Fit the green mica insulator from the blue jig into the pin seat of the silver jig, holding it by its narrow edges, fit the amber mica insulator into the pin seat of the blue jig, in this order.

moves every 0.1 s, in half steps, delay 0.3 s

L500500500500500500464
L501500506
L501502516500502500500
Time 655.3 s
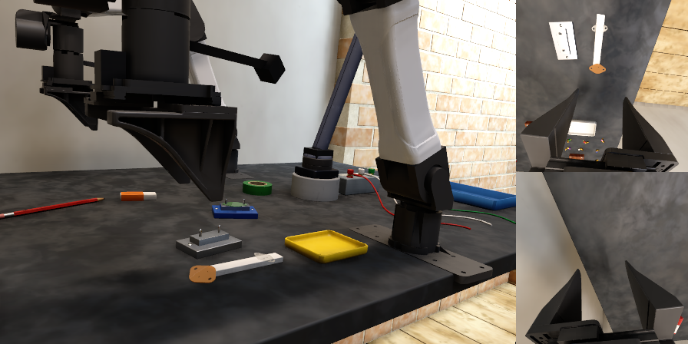C510 R414516477503600501551500414075 L490518350502600502551500414075

L502504534499504502500
L503504555499508502500
L508506576500512503500
L511510588499514502500
L512512600499514502500
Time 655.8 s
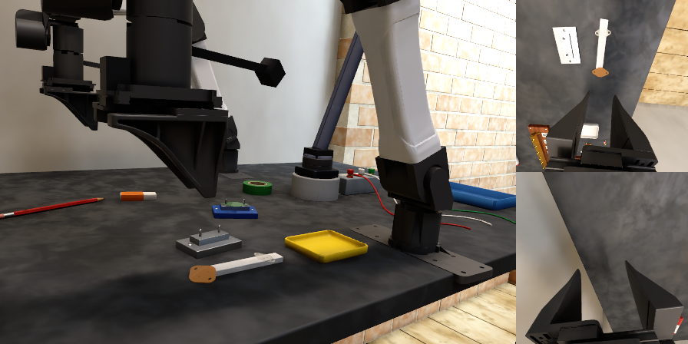C510 R414516477503600501551500414075 L490519354502600502549500413039

L511510604499514502500
L513510605499516502500
L515510606499516502500
L515514606498516499500
L515516606497516500500
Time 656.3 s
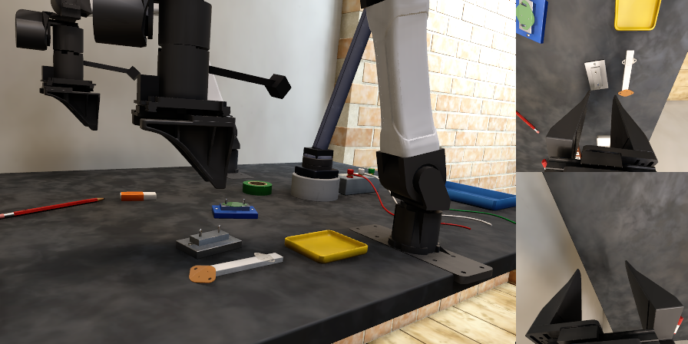C510 R414516477503600501551500414075 L492521377500600501538501408039

L514520604497514500500
L513522598498514499500
L511524588498512499500
L510528576498510499500
L510530556498508499500
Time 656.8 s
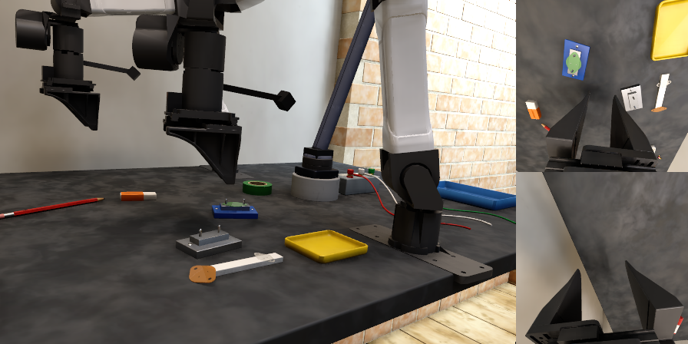C510 R414516477503600501551500414075 L494525404500600500525500403039

L509532527
L508528509
L506520502
L503512500
hold
